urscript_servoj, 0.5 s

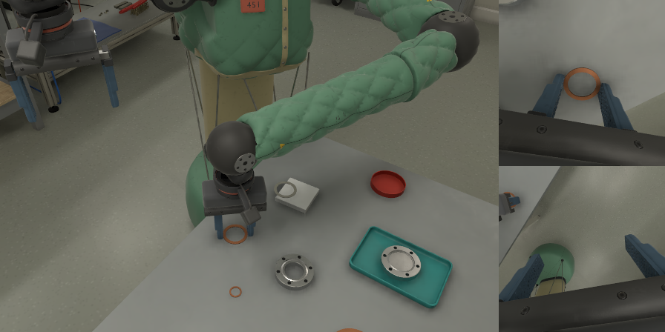R joints -14 121 21 108 120 -85 26, 648 -514 295, 0 0 -100, 0 -100 0, 110. L joints 92 0 -96 80 93 -84 69, 737 -288 12, 0 0 -100, -21 -98 0, 47. Torso joints 488. Camera 1269 -449 691, -69 25 -68, 33 94 1
servoj([-0.2438, 2.1184, 0.3699, 1.8771, 2.0947, -1.4845, 0.4534]) # right
rq_move(0) # right
servoj([1.6087, -0.0085, -1.6753, 1.4018, 1.6203, -1.4694, 1.1982]) # left
rq_move(145) # left
set_torso([0.488])

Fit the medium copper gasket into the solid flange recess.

servoj([-0.2433, 2.1183, 0.3695, 1.8784, 2.0941, -1.4841, 0.4546]) # right
servoj([1.6519, 0.0407, -1.6505, 1.4148, 1.6566, -1.5044, 1.1605]) # left
rq_move(152) # left
